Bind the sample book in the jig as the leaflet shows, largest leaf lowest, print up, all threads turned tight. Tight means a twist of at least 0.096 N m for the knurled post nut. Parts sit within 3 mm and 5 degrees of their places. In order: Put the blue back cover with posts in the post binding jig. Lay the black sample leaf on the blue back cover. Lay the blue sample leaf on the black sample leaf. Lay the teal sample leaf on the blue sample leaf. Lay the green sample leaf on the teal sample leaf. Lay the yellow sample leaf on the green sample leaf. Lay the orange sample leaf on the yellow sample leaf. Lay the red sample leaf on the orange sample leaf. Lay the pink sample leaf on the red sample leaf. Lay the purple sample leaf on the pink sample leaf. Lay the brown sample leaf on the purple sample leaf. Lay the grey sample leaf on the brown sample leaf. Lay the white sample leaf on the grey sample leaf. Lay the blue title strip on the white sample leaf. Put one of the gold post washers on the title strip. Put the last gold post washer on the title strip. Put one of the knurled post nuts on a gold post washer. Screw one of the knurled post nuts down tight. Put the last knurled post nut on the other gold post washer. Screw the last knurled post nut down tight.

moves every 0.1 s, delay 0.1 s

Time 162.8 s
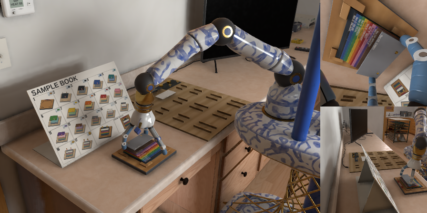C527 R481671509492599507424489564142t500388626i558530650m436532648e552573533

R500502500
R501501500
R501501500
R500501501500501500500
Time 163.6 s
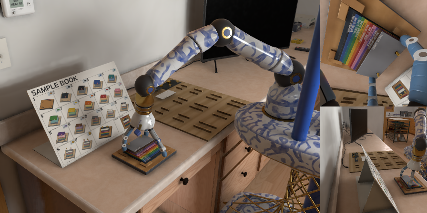C527 R481673509492599507425489565142t500388626i558530650m436532648e551573533

Ri501500502m500500502
Ri499499502m503498503
Ri498498502m501499502
Ri500500501m498502500
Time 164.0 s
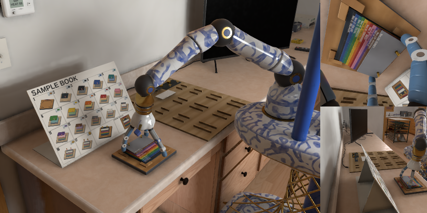C527 R481673509492599508425489565142t500388626i561531651m435532650e551573533

Ri502503500m493506497
Ri506506499m491507496
Ri509507497m496504497
Ri506505497m501502499
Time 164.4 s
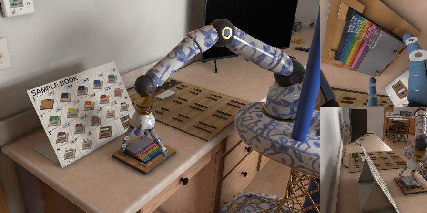C527 R481673509492599508425489565142t500388626i565535651m427538648e551573533

Ri504504497m502502499
Rm502501500
Ri500502499
Ri500501499m501500500
R500499500
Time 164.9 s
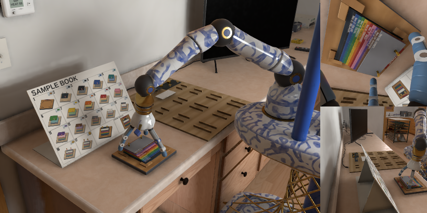C527 R481673509492599508425489565142t500388626i569540648m430540647e551573533

R500496500499500500500
R500492500498499499500
R500487501497499497500
R500483501497500495500
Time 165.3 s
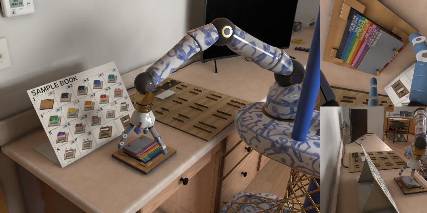C527 R481670508493600505424491564142t500388626i570540647m431540647e552572534

R503482500496500495500
R505485498496499496500
R503492500498500497500
R501498500
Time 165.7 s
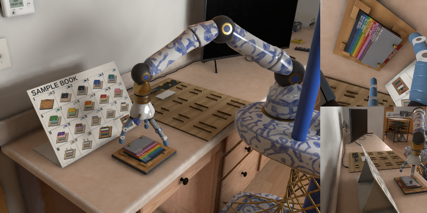C527 R482664508499600500423499564142t500388626i570540647m431540647e552571537

hold
hold
R504499513
R509499527
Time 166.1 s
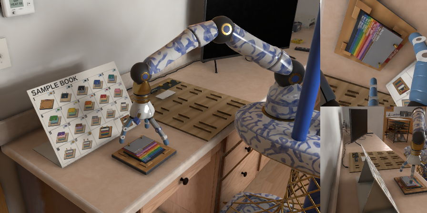C527 R482664509500600500423500564142t500388626i570540647m431540647e552571537

R513499540
R515500547
R516500551e514484531
R517499552
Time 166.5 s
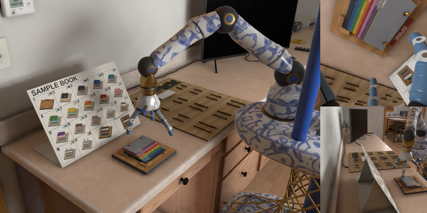C527 R488664527500600500423500564142t500388626i570540647m431540647e556564546

R516499553
R516500552
R515500552
R515500553
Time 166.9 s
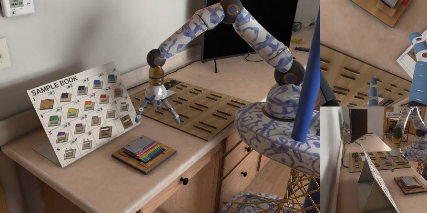C527 R495664550500600500423500564142t500388626i570540647m431540647e563559558

R514501553
R513502553
R511501553
R511502554
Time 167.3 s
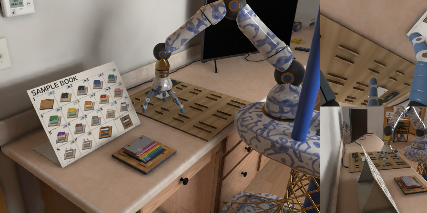C527 R501664573500600500423500564142t500388626i570540647m431540647e569557568

R510503555
R508503554
R508503553
R508503554e507512527
